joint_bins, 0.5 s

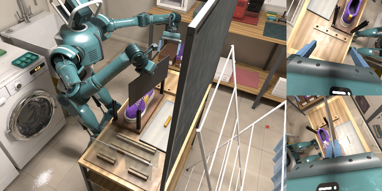R joints 99 50 -63 84 -70 93 -25, 517 -217 364, 23 53 -82, 92 -40 -1, 4. L joints 87 41 -64 76 -73 95 -51, 539 177 250, -1 -50 -86, -100 0 1, 110. Torso joints 387. Base. Camera 705 -1061 1028, -18 70 -69, 96 27 2

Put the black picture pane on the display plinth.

123 102 128 115 132 130 103 1 128 128 128 128 128 128 128 254 128 128 128 128
